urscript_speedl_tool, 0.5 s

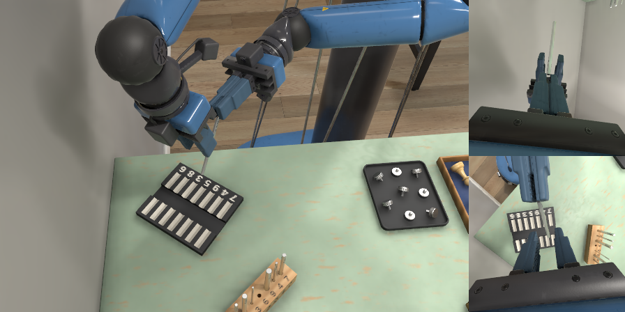R -61 525 416, 25 95 17, 85 -13 -52, 26. L -28 509 474, -59 6 -81, 78 -22 -59, 5. Camera 742, -1 80 59, 100 1 0

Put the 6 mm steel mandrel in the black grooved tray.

speedl(in_tool([0.018, -0.001, 0.035, 0.01, 0.08, 0.01]), a=5) # right
rq_move(184) # right
speedl(in_tool([0.000, 0.000, 0.000, 0.00, 0.00, 0.00]), a=5) # left
rq_move(255) # left
